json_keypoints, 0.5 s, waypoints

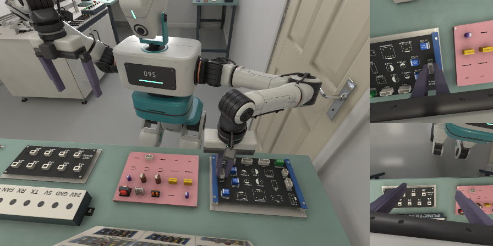R 334 -165 241, 0 0 -100, 0 100 0, 128. L 403 324 59, 0 0 -100, 18 -98 0, 14. Base. Camera 753 302 583, -70 -19 -69, -25 97 -1
{"right": {"points": [333.8, -165.1, 361.3, 333.9, -239.1, 241.3, 333.9, -91.1, 241.3]}, "left": {"points": [403.1, 323.7, 179.2, 406.3, 307.0, 59.2, 400.4, 340.3, 59.2]}, "base": [0.0, 0.0, 0.000]}

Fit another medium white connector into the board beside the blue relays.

{"right": {"points": [333.9, -165.0, 361.3, 334.0, -239.0, 241.3, 333.9, -91.0, 241.3]}, "left": {"points": [402.6, 323.5, 168.6, 405.0, 311.5, 48.7, 400.8, 335.2, 48.6]}, "base": [-0.1, 0.1, 0.000]}
